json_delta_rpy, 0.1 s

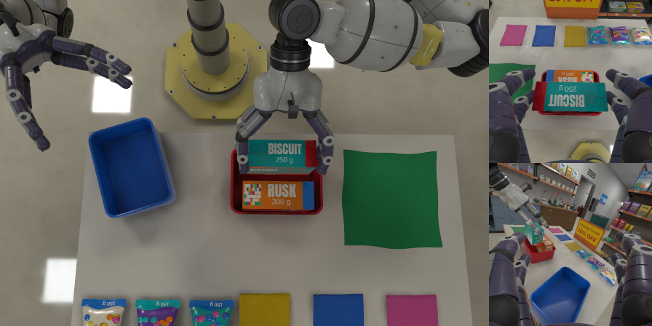R 611 -102 375, 53 84 -7, 82 -49 30, 202, tips 29 -117 235, 29 116 235, -29 116 235, -29 -116 235. L 640 364 266, 70 11 -71, 16 -99 0, 161, tips 29 93 234, 29 -93 234, -29 -97 234, -29 97 234. Camera 820 303 1129, -18 -3 -98, -17 99 0

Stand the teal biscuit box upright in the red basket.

{"left": {"position": {"x": 0.3, "y": 0.0, "z": -4.8}, "ring": {"ring_x": 0.0, "ring_y": -1.1, "ring_z": -0.5}}}
